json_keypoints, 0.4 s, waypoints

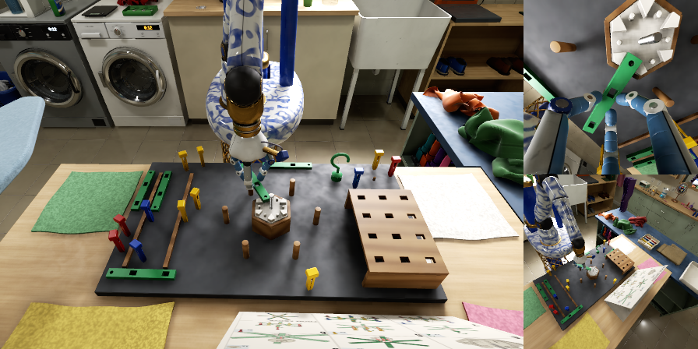R 432 46 92, 0 2 -100, 44 -90 -2, 23, tips 0 -23 147, 15 9 146, -16 10 146. Base. Camera 966 90 614, -73 -2 -69, -2 100 -1
{"arm": {"points": [432.5, 43.6, 211.7, 422.9, 65.6, 92.2, 442.0, 27.1, 91.3], "thumb": [0.0, -22.8, 146.9], "index": [14.9, 9.0, 146.4], "middle": [-15.7, 9.5, 146.5]}, "base": [0.0, 0.0, 0.000]}

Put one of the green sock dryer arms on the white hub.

{"arm": {"points": [432.4, 43.6, 207.7, 423.2, 65.0, 88.1, 441.7, 27.8, 87.3], "thumb": [0.0, -22.3, 146.9], "index": [15.4, 8.5, 146.4], "middle": [-15.9, 9.5, 146.3]}, "base": [-0.7, 0.6, 0.000]}
